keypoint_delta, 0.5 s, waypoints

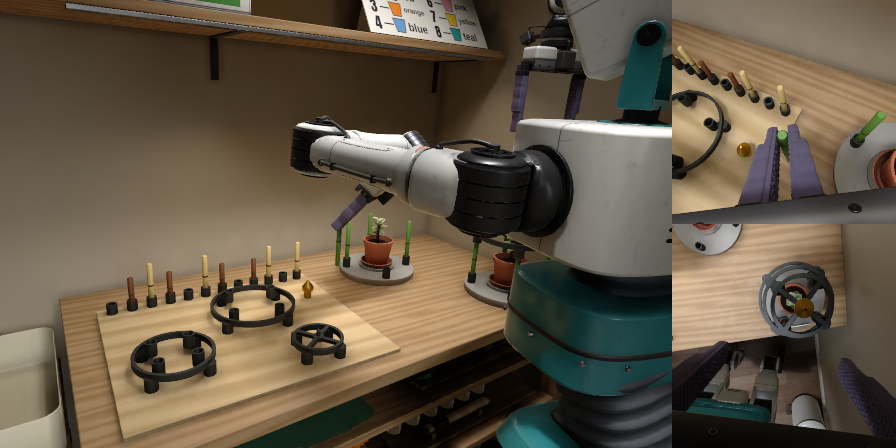R 466 52 1023, 0 100 0, 96 0 28, 128. L 22 305 1049, -59 77 26, 41 0 91, 11. Base. Camera 483, 1 28 96, 100 -5 0

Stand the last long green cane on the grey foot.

R500500500500500500500500500 L602511540507499507511500529
